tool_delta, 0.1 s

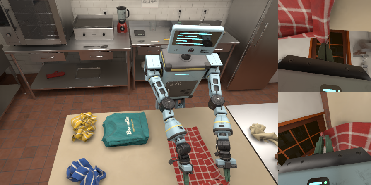R 322 1100 401, 9 67 -74, -8 75 66, 9. L 584 1094 429, 8 66 -74, 99 -13 -1, 2. Base. Camera 2004, 2 67 75, 100 -3 0

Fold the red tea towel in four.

R500496498500500500496 L497500498500500500498
